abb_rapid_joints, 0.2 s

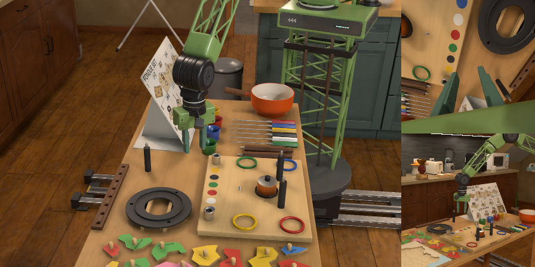R joints 4 65 74 0 41 -57, 1038 -75 129, 0 0 -100, 79 -62 -1, 41. Torso joints 816. Base. Camera 2158 504 885, -78 -39 -49, -45 89 0
MoveAbsJ [4.4,64.9,74.0,0.3,41.3,-56.5], vmax, fine, tool0;
g_MoveTo 40.6;
Set_torso [815.6];
Set_base [0.0,0.0,0.0];

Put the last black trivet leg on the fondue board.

MoveAbsJ [5.9,64.9,73.8,0.2,41.6,-76.4], vmax, fine, tool0;
Set_base [0.0,-0.1,0.0];
